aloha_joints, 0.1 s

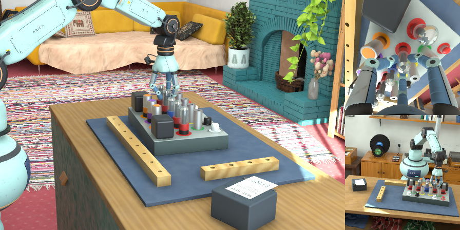R joints -17 48 64 -2 63 23, 609 183 131, 1 -1 -100, 100 -9 1, 23, tips 0 -17 145, 18 11 145, -16 10 146. Torso joints 311. Base. Camera -72 -1504 646, 37 88 -31, 92 -38 1
[-0.295, 0.839, 1.115, -0.042, 1.100, 0.405, 0.16, 0.000, -0.017, 0.145, 0.018, 0.011, 0.145, -0.016, 0.010, 0.146, 0.311, 0.000, 0.000, 0.000]

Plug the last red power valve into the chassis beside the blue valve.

[-0.295, 0.834, 1.118, -0.042, 1.101, 0.404, 0.13, 0.000, 0.011, 0.127, -0.016, -0.010, 0.119, 0.019, -0.011, 0.117, 0.311, 0.000, 0.000, 0.000]
